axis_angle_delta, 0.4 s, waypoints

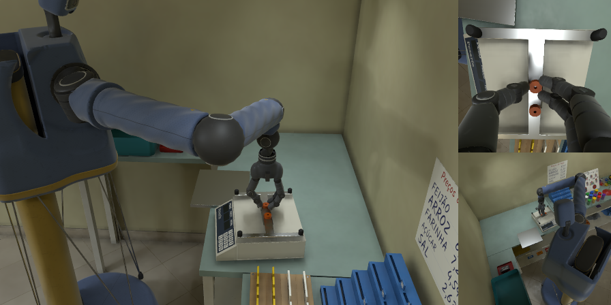R 602 -481 129, 1 0 -100, 89 -46 0, 15, tips 0 -21 177, 15 17 177, -15 17 177. Base. Camera -79 -1553 1048, 39 78 -49, 89 -45 -1

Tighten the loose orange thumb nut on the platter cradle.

position: 0.0 -0.1 0.3; rotation: -0.01 -0.01 1.00 18.2; gripper: 2.0; thumb: 0.0 -0.2 0.0; index: 0.0 0.3 0.0; middle: 0.0 0.3 0.0
base: 0.0 0.0 0.0
